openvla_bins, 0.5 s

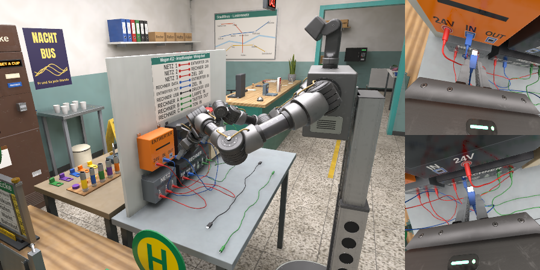R 14 30 1517, -36 79 49, 48 -29 83, 15. L -109 102 1322, -51 68 53, 49 -29 82, 15. Base. Camera 1622, -3 -95 -32

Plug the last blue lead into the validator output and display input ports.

128 128 128 128 128 128 0 127 129 144 128 128 128 0 128 128 128
